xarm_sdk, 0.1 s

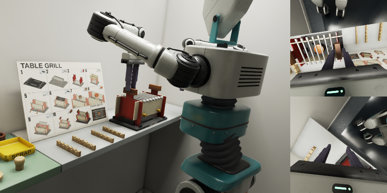R 437 -239 183, 0 -1 -100, -71 70 -1, 66. L 432 149 193, 0 0 -100, -27 96 0, 32. Base. Camera -436 818 397, 73 -65 -21, -64 -76 12
right.set_servo_cartesian([437.4, -238.8, 183.5, -179.6, -0.1, -134.4])
right.set_gripper_position(436)
left.set_servo_cartesian([432.1, 148.5, 192.9, 179.8, 0.1, -164.3])
left.set_gripper_position(213)
base.move(0.0, 0.0, 0.0)

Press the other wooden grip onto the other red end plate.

right.set_servo_cartesian([437.2, -238.9, 183.2, -179.6, -0.1, -134.4])
left.set_servo_cartesian([432.7, 150.9, 215.5, 179.7, 0.2, -164.3])
base.move(-0.1, -0.1, 0.0)
